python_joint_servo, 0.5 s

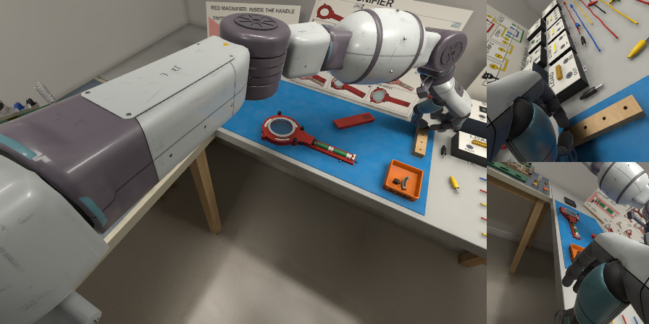R joints 60 91 -44 116 128 -50 -60, 541 -378 68, 1 19 -98, 39 90 18, 38, tips 21 29 153, 30 87 155, 6 87 154. L joints 111 2 -92 52 103 -49 -44, 892 -229 22, 18 2 -98, -11 99 0, 0, tips 24 -46 133, 27 -73 134, 9 -55 83. Torso joints 421. Base. Camera 207 34 501, 53 27 -80, 46 -89 0
right.servo_j([1.041, 1.580, -0.760, 2.019, 2.236, -0.868, -1.043])
right.gripper.move(0.038)
right.move_thumb(0.021, 0.029, 0.153)
right.move_index(0.030, 0.087, 0.155)
right.move_middle(0.006, 0.087, 0.154)
left.servo_j([1.944, 0.041, -1.610, 0.905, 1.789, -0.850, -0.774])
left.gripper.move(0.000)
left.move_thumb(0.024, -0.046, 0.133)
left.move_index(0.027, -0.073, 0.134)
left.move_middle(0.009, -0.055, 0.083)
torso.move(0.421)
base.move(0.000, 0.000, 0.000)

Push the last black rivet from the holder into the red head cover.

right.servo_j([1.041, 1.581, -0.759, 2.020, 2.235, -0.868, -1.042])
right.move_thumb(0.022, 0.029, 0.154)
right.move_index(0.030, 0.088, 0.155)
left.servo_j([1.979, 0.062, -1.618, 0.943, 1.807, -0.861, -0.756])
left.move_index(0.027, -0.072, 0.134)
